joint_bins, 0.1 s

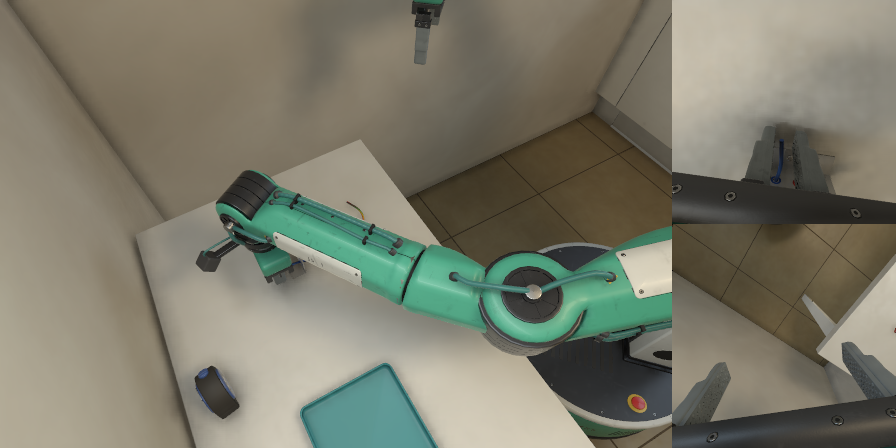R joints 87 20 -69 85 -95 110 -116, 631 -64 231, 0 0 -100, 0 100 0, 110. L joints 78 29 -76 43 77 -87 -123, 791 372 27, 0 0 -100, 71 -71 0, 18. Torso joints 631. Camera 534 663 718, 22 -50 -83, -95 -31 -7

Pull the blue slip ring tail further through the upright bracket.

128 128 128 128 128 128 128 255 131 130 129 133 128 124 131 42 128
